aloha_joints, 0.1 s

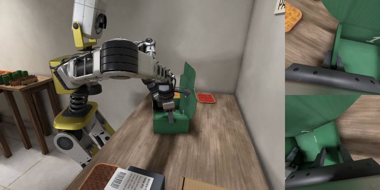R joints 113 40 -124 114 92 -52 71, 433 -125 81, 19 18 -96, 2 -98 -18, 45. L joints 101 25 -125 120 48 -69 110, 437 96 29, 54 5 -84, 1 -100 -5, 11. Torso joints 359. Base. Camera 351 -780 465, -7 92 -38, 100 6 -3
[1.760, 0.431, -2.176, 2.100, 0.845, -1.212, 1.917, 0.10, 1.973, 0.695, -2.167, 1.996, 1.604, -0.911, 1.237, 0.41, 0.359, 0.000, 0.000, 0.000]

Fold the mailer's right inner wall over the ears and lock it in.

[1.748, 0.417, -2.185, 2.088, 0.832, -1.221, 1.925, 0.09, 1.971, 0.586, -2.211, 2.064, 1.303, -0.988, 1.527, 0.36, 0.360, 0.000, 0.000, 0.000]
